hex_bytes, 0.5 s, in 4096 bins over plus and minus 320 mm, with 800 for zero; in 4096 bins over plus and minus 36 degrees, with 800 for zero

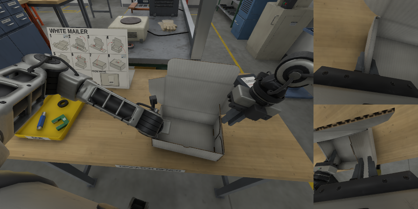R 235 351 240, -24 97 6, 94 25 -23, 13. L 6 477 297, 12 86 49, 97 0 -24, 9. Base. Head 16 49. Camera 1300, 0 75 66, 100 0 0

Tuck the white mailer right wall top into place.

7FF80F8ED5288088004B5800800800800800800FFF800800800800800
